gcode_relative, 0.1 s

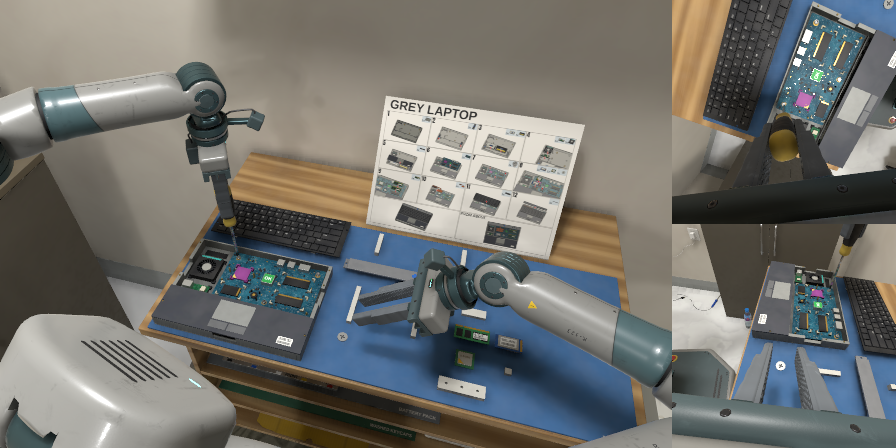R 467 -183 940, 15 78 -61, 98 -19 -1, 32. L 651 103 1001, 0 0 -100, -95 -32 0, 29. Base. Camera -56 -180 1696, 69 6 -72, 8 -100 0

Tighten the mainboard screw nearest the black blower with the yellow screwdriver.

T2 G91 G1 X-0.6 Y0.0 Z-0.2 A0.0 B0.0 C11.2 S19.6
